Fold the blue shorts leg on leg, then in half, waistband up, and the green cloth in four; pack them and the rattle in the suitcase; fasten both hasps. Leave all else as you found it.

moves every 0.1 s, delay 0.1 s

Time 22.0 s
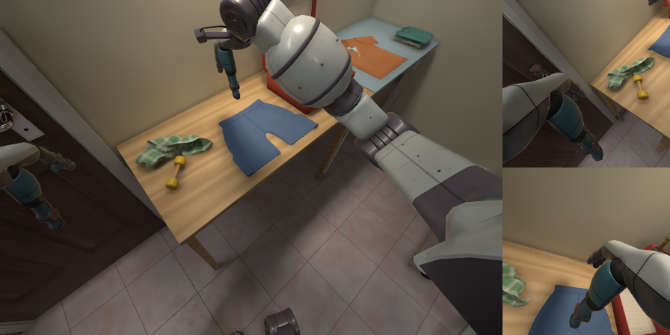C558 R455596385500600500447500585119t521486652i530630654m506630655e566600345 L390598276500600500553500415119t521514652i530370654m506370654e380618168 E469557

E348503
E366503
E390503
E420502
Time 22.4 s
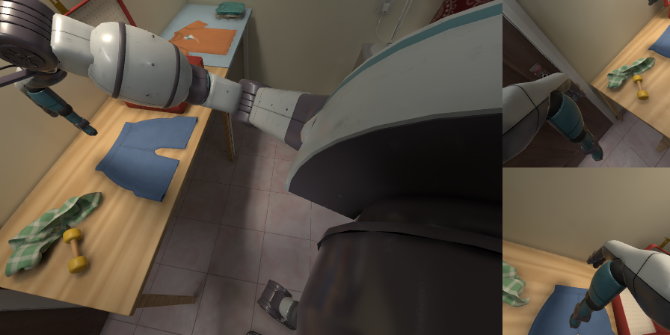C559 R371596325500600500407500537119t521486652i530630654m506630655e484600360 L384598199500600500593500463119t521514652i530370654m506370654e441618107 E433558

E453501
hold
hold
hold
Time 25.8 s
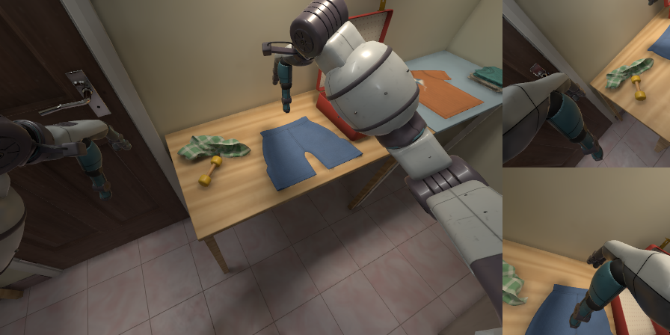C555 R524597390500600500488500599119t521486652i530630654m506630655e609601308 L419599318500600500512500401119t521514652i530370654m506370654e367619224 E494554

B499476512
B499473513
B499471514
B499469515
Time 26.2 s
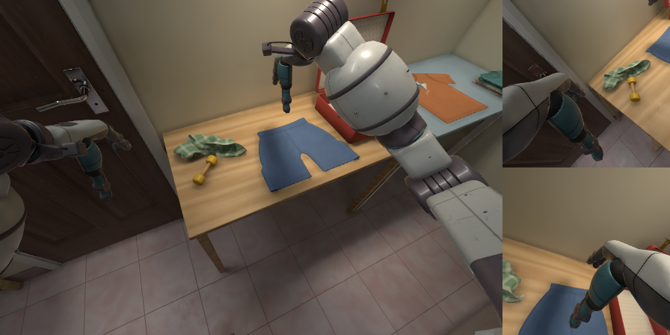C555 R524597390500600500488500599119t521486652i530630654m506630655e610601308 L419599318500600500512500401119t521514652i530370654m506370654e368619223 E494554

B499467516
B499465517
B499463517
B499462518
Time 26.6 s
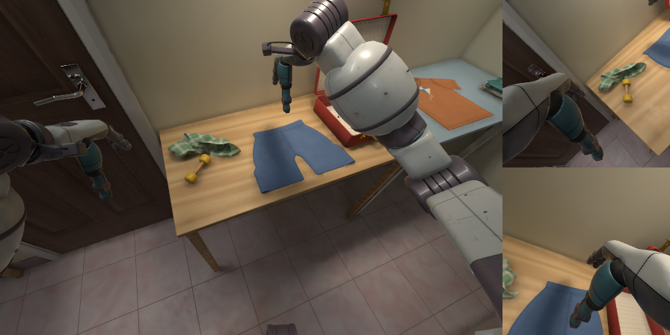C555 R524597390500600500488500599119t521486652i530630654m506630655e610601308 L419599318500600500512500401119t521514652i530370654m506370654e368619223 E494554

B499462519
B498461519
B498461519
B499460519
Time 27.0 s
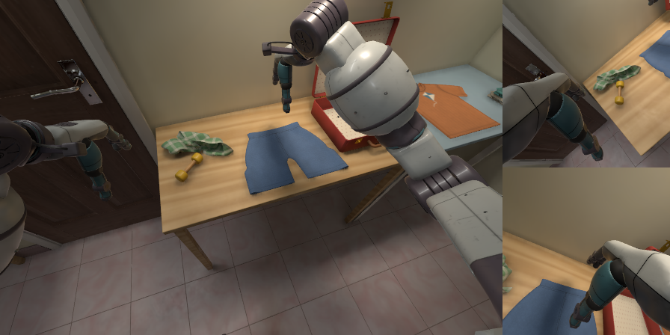C555 R524597390500600500488500599119t521486652i530630654m506630655e610601308 L419599318500600500512500401119t521514652i530370654m506370654e368619223 E494554

B499461519
B499461518
B499462518
B499463518
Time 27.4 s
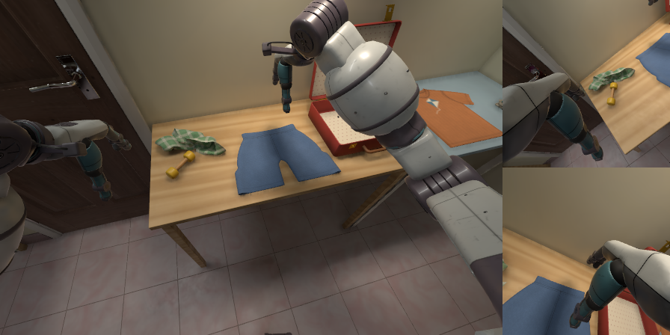C555 R524597390500600500488500599119t521486652i530630654m506630655e610601308 L419599318500600500512500401119t521514652i530370654m506370654e368619223 E494554

B499465517
B498466516
B498468516
B499470515
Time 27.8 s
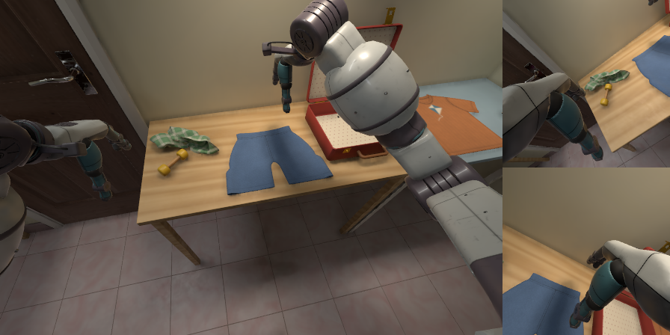C555 R524597390500600500488500599119t521486652i530630654m506630655e609601308 L419599318500600500512500401119t521514652i530370654m506370654e367619223 E494554

B499472513
B499474512
B499477511
B500480510
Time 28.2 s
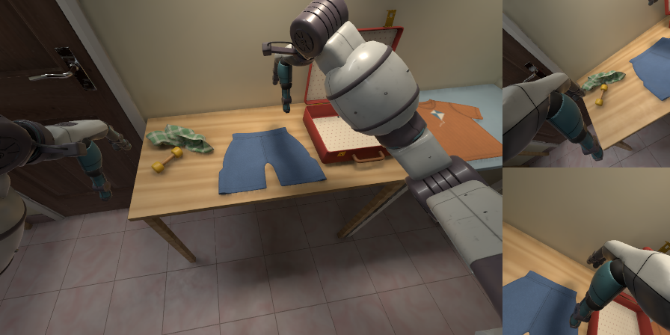C555 R524597390500600500488500599119t521486652i530630654m506630655e609601307 L419599318500600500512500401119t521514652i530370654m506370654e367619224 E494554

B500483508
B499486507
B499490505
B500493503
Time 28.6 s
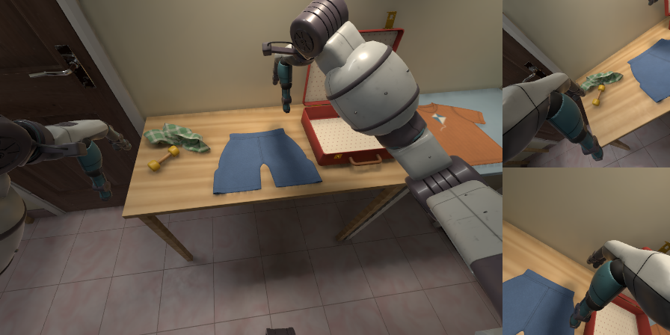C555 R524598390500600500488500599119t521486652i530630654m506630655e608601307 L419599318500600500512500401119t521514652i530370654m506370654e366619224 E494554

B500496502
hold
hold
hold
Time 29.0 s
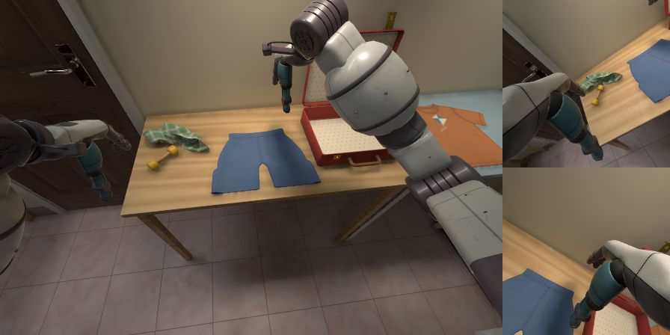C555 R524597390500600500488500599119t521486652i530630654m506630655e608601307 L419599318500600500512500401119t521514652i530370654m506370654e366619224 E494554

hold
hold
R501500494500497500500t500501500i500499500m500499500 L501500507500503500500t500499500i500501500m500501500e491490502
R501500488500494500500t500504501i500496501m500495500 L502501514500506500500t500496501i500504501m500505500e484481504
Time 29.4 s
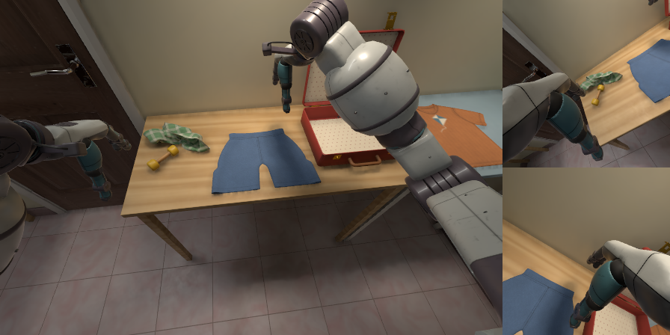C555 R524597390500600500487500599119t521487652i530630654m506630655e609601307 L419599318500600500512500401119t521514652i530371654m506370654e364618224 E494554

R501501485500493500500t500508501i500493501m500492500 L503501518500507500500t500492501i500507501m500508500e489485508
R501501484500492500500t500510501i500491501m500490500 L504501520500508499500t500490501i500509501m500510500e498493511
R500503481500491500500t500511500i500490500m500489500 L505502523500509499500t500490500i500510500m500511500
R500503480499490500500t500510500i500490500m500489500 L506502525500510500500t500490500i500510500m500511500
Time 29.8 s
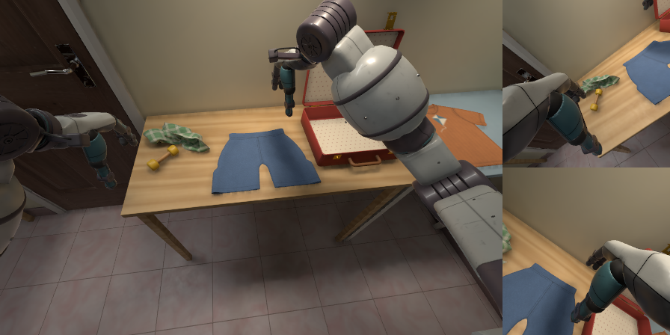C555 R524598383500600501476499597103t522496653i530620655m506620654e614602303 L421600326500600500500500400103t522504653i530380655m506380654e362613229 E494554

R499503479499489501500t500510500i500490500m500489500 L507503526501510500500t500490500i500510500m500511500
R498504478499488501500t500510500i500490500m500490500 L508503527501511499500t500489500i500510500m500510500
R496505476499488500500t500511500i500490500m500490500 L510504528500512499500t500489500i500510500m500511500
R495506476500487500500t500511500i500490500m500489500 L510505529500513500500t500489500i500510500m500511500
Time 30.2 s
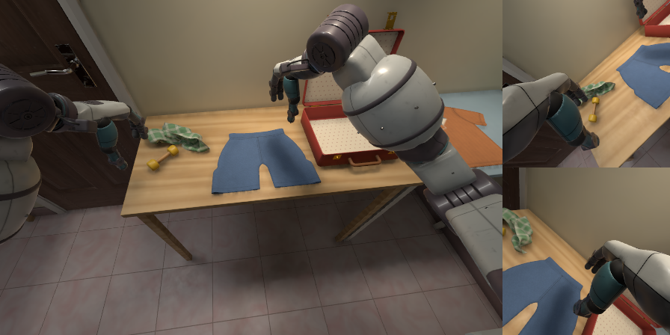C555 R524599373500600500460500592077t522509653i530606655m506607654e619603298 L424601338500600500484500401077t522491653i530394655m506394654e364613238 E494554

R495508477500486500500t500510500i500489500m500489500 L512507530501514500500t500490500i500511500m500511500
R494508477499486501500t500509500i500489500m500489500 L513507530501514499500t500491500i500511500m500511500
R492509476499485501500t500509500i500489500m500489500 L515507529501514499500t500491500i500511500m500511500
R490509477499485501500t500509500i500494500m500495500 L516508528501515500500t500491500i500506500m500505500
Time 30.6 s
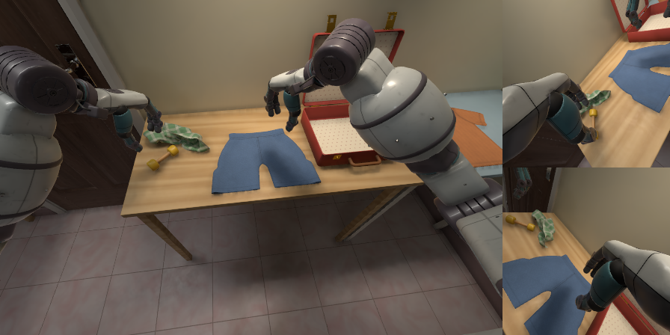C555 R521602363500600501442500581051t522522653i530593655m506593655e624605293 L429603351500600500464500407050t522478653i530407655m506408655e368612248 E494554

R489510479499484500500t500498500i500498500m500499500 L517509528500515500500t500502500i500502500m500501500
R489511481499484500500t500506499i500493499m500497499 L518509527500515499500t500494499i500507499m500504499
R488512483499484500500t499500500i500498500m500498500 L519510525501516499500t499500500i500502500m500502500
R486512485499484501500t500504500i500499500m500498500 L520511523501516499500t500496500i500501500
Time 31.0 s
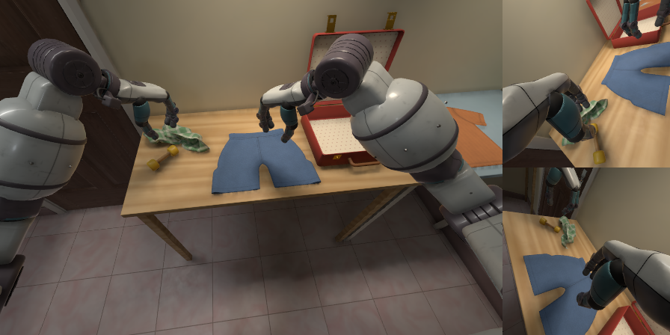C555 R517607354501600500424500565039t521527653i530585655m506587654e625606290 L437607363500600499443500418038t522473653i530415655m506413654e374612259 E494554

R484513486500484501500t501507499i500496499m500497500 L522512522501515499500t500493499i500504499m500502500
R481515486500484500500t500501500i500501500m500499500 L522514521501515499500t500499500i500499500m499500500
R478517485499484500500t500500501 L524516520501515499500t500500501m500499500
R475517486499485500500 L525518520501515499500m500499500
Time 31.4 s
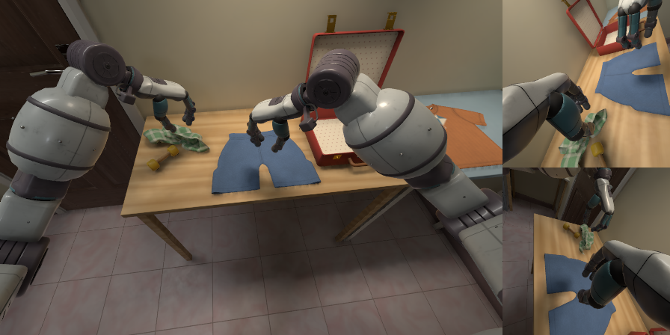C555 R509613347501600501411501545033t522531653i530584654m506585654e622609291 L446613373501600500425501434033t521469653i530416654m505414654e382612269 E494554

R474519487499485500500i500501500m500501500 L525519519501515498500i500499500
R472519488500485500500t500500499 L526519517501514498500
R471520488500486500500t500500499 L526520516501513499500t500500499
R470520489500487500500 L526521514501513499500
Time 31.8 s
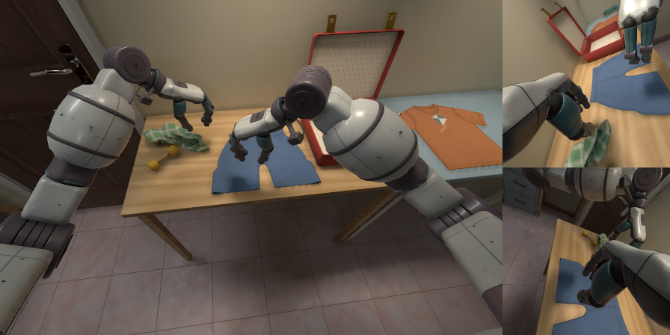C555 R498621342501600500403501524036t521530653i530586655m506586654e614613293 L457621381503600501412503452036t521470654i530414655m506414654e391612277 E494554

R471520491500488500500 L526520513501513499500
R472519491500488500500 L525519512501512499500
R473518492499489501500 L524519511501510499500
R473517494499490501500 L522518510500510499500
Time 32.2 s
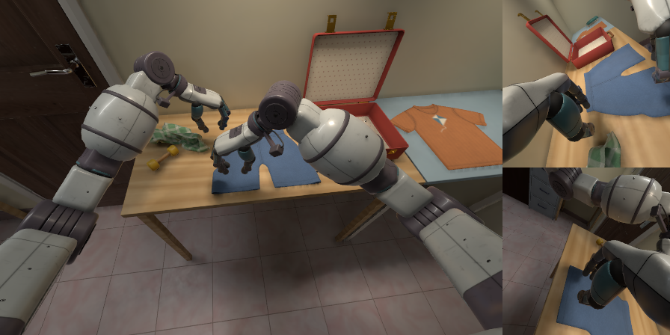C555 R485630337502600500400502505036t521530653i530586655m506586654e604617296 L469630387504600501405504469036t521470653i530414655m506414654e400612284 E494554

R475516495500491500500 L521516508500509500500
R477515496501491500500 L520515506501508500500
R480514497500492500500 L517514505501507499500
R483512497500494500500 L515511504501506499500
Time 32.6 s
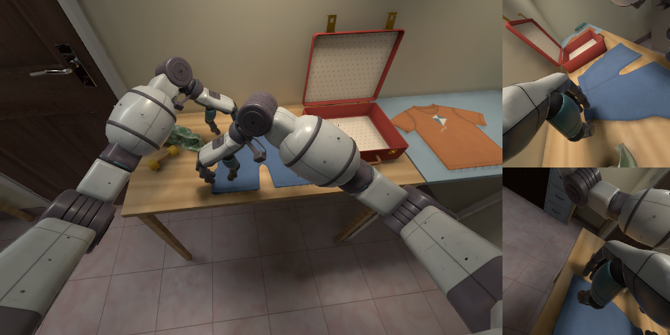C555 R475637335502600500400502491036t521530653i530586655m506586654e595619299 L478637390505600500402505482036t521470653i530414655m506414654e408612289 E494554

R490507498 L509506503500504500500
R497502499500499501500
L500500500
R500500500500500500500
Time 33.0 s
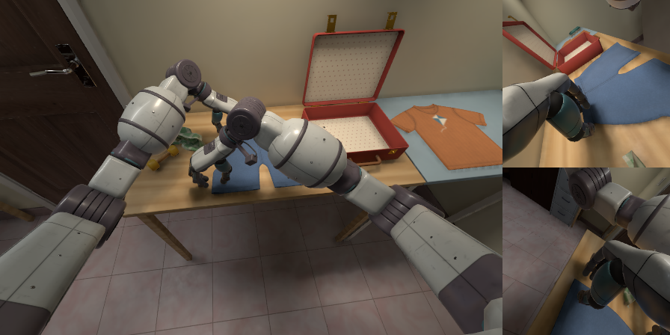C555 R471639334502600500401502487036t521530653i530586655m506586654e593620299 L481639391505600500401505487036t521470653i530414655m506414654e410612291 E494554

hold
hold
hold
L499500500
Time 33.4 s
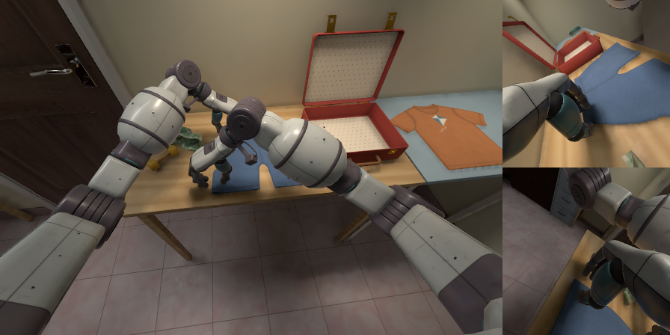C555 R471639334502600500401502487036t521530653i530586655m506586654e593620299 L481639391505600500401505487036t521470653i530414655m506414654e410612291 E494554

hold
hold
hold
R499502500 L501503500
R499505500 L501505500
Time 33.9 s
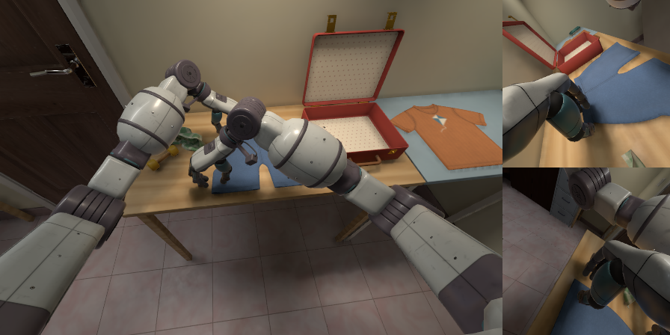C555 R471639334502600500401502487036t521530653i530586655m506586654e593620299 L481639391505600500401505487036t521470653i530414655m506414654e410612291 E494554

R499507500 L501507499
R499508500 L502508499
R498509500500500501500 L502510499501500499500
R498509500 L502509499
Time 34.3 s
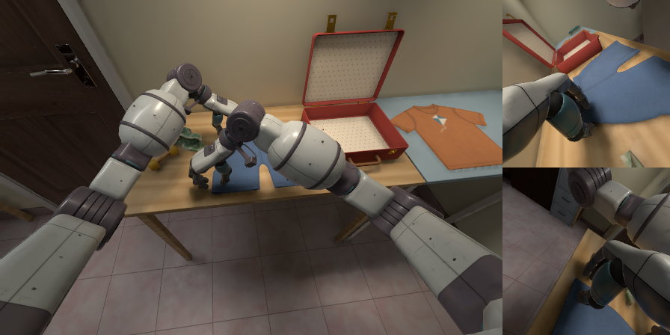C555 R470643334502600500401502487036t521530653i530586655m506586654e593621298 L481643391505600500401505487036t521470653i530414655m506414654e411613289 E494554

R499507500 L501508499
R499505500 L501506500
hold
R500502500 Lt500500501
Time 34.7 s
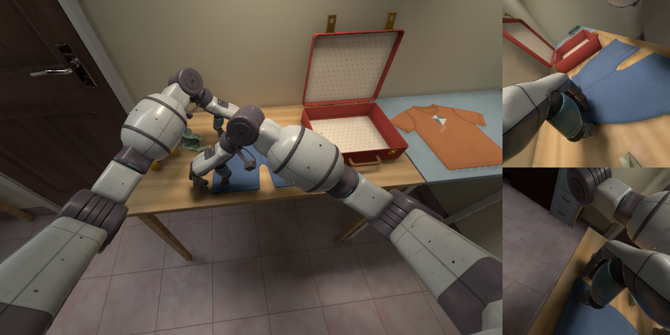C555 R470645335501600500401501487036t521530653i530586655m506586654e592622297 L482644391506600501401506487036t521471653i530414655m506414654e411614289 E494554

hold
hold
R500502501 Lt500499500
R501503501 L500505499
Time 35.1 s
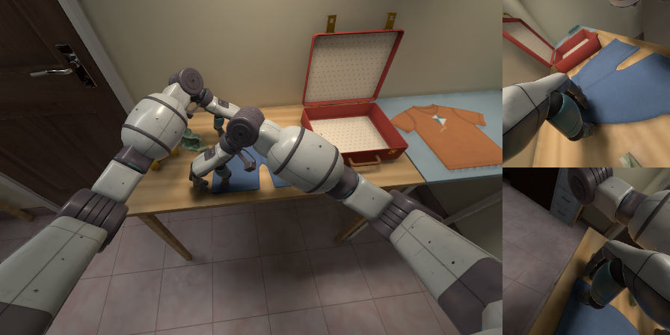C555 R470646334501600500401501487036t521530653i530586655m506586654e593622297 L482644391505600501401505487036t521471653i530414655m506414654e411614290 E494554

R501504501 L500504500500500498500
R501504501 L500503500
hold
Rt500499501
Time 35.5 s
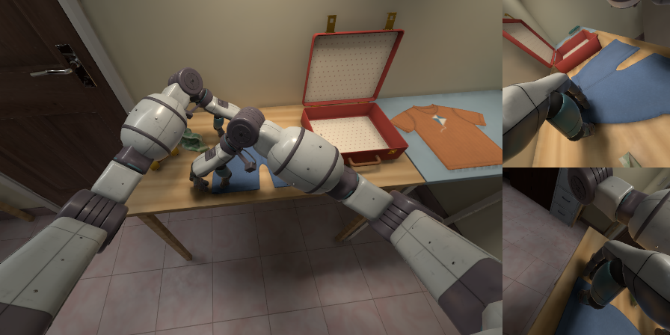C555 R470646335501600500401501487036t522530653i530586655m506586654e593622297 L482644391506600501401506487036t521470653i530414655m506414654e411614289 E494554

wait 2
R501504501t499500500i500498500m500499500 L502503500t501498500i500502500m500501500
R503504501t500504500i500495500m500495500 L503503501t501495500i500505500m500505500
R504504501 L504503501499500500500
R504504501t500504500i500495500m500495500 L504503501t500494500i500505500m500505500
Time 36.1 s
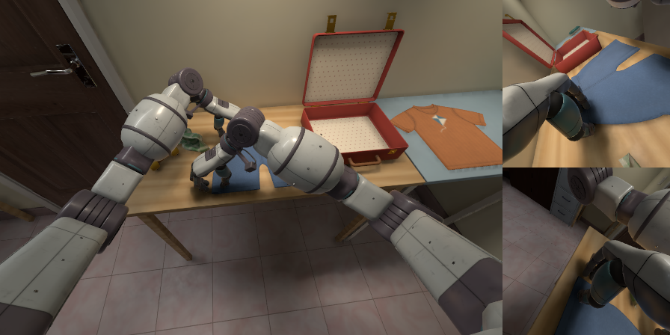C555 R471646335501600500401501487030t522533653i530584655m506583654e593622297 L482644391506600501401506487032t521469653i530417655m506417654e412614290 E494554

R503504501t500504500i500495500m500495500 L504503500t500495500i500505500m500505500
R503504501i500495500m500495500 L503503500t500495500i500505500m500505500
R504504501t499503500i500494500m500495500 L504503501500500500500t500494500i500505500m500505500
R504504501t499503500i500494500m500495500 L504503501t500493499i500505500m500505500
